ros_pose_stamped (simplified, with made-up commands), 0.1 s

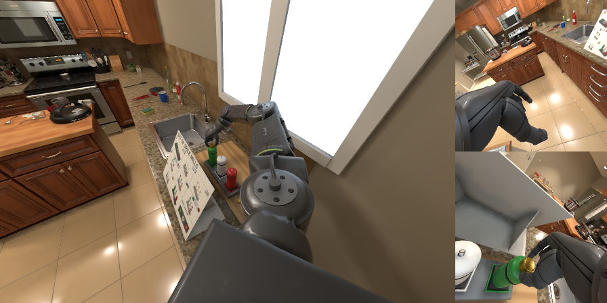R 439 -624 1095, 0 0 -100, 85 53 0, 16, tips 13 19 104, 14 58 105, 6 38 52, -8 36 47, -19 36 42. L 428 346 1253, -9 -24 -97, -94 34 0, 37, tips 12 -5 104, 13 -73 106, 5 -37 62, -9 -34 55, -18 -33 50. Base. Head -65 42. Camera 90 -77 1621, 31 -68 -67, -91 -42 0
right_pose: {position: {x: 0.4386, y: -0.6243, z: 1.0946}, orientation: {x: -0.486, y: -0.874, z: 0.000, w: 0.001}}
right_gripper: {position: 0.0161}
right_thumb: {thumb_x: 0.0127, thumb_y: 0.0192, thumb_z: 0.1043}
right_index: {index_x: 0.0139, index_y: 0.0583, index_z: 0.1046}
right_middle: {middle_x: 0.0056, middle_y: 0.0375, middle_z: 0.0523}
right_ring: {ring_x: -0.0082, ring_y: 0.0359, ring_z: 0.0467}
right_little: {little_x: -0.0186, little_y: 0.0355, little_z: 0.0425}
left_pose: {position: {x: 0.4278, y: 0.3456, z: 1.2526}, orientation: {x: 0.570, y: -0.812, z: 0.072, w: 0.107}}
left_gripper: {position: 0.0367}
left_thumb: {thumb_x: 0.0123, thumb_y: -0.0053, thumb_z: 0.1045}
left_index: {index_x: 0.0129, index_y: -0.0725, index_z: 0.1056}
left_middle: {middle_x: 0.0055, middle_y: -0.0367, middle_z: 0.0624}
left_ring: {ring_x: -0.0087, ring_y: -0.0339, ring_z: 0.0555}
left_little: {little_x: -0.0182, little_y: -0.0330, little_z: 0.0501}
base: {forward: 0.0000, left: 0.0000, turn_left: 0.000}
head: {pan: -1.134, tilt: 0.727}

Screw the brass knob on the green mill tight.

right_pose: {position: {x: 0.4376, y: -0.6240, z: 1.0956}, orientation: {x: -0.481, y: -0.877, z: 0.000, w: 0.000}}
right_gripper: {position: 0.0167}
right_thumb: {thumb_x: 0.0131, thumb_y: 0.0191, thumb_z: 0.1044}
right_index: {index_x: 0.0140, index_y: 0.0581, index_z: 0.1050}
right_middle: {middle_x: 0.0055, middle_y: 0.0370, middle_z: 0.0553}
right_ring: {ring_x: -0.0082, ring_y: 0.0354, ring_z: 0.0487}
right_little: {little_x: -0.0186, little_y: 0.0350, little_z: 0.0445}
left_pose: {position: {x: 0.4261, y: 0.3459, z: 1.2531}, orientation: {x: 0.570, y: -0.812, z: 0.073, w: 0.106}}
left_gripper: {position: 0.0368}
left_thumb: {thumb_x: 0.0122, thumb_y: -0.0046, thumb_z: 0.1045}
left_index: {index_x: 0.0129, index_y: -0.0732, index_z: 0.1056}
left_middle: {middle_x: 0.0047, middle_y: -0.0362, middle_z: 0.0622}
left_ring: {ring_x: -0.0087, ring_y: -0.0340, ring_z: 0.0556}
left_little: {little_x: -0.0180, little_y: -0.0331, little_z: 0.0501}
base: {forward: 0.0001, left: -0.0001, turn_left: 0.000}
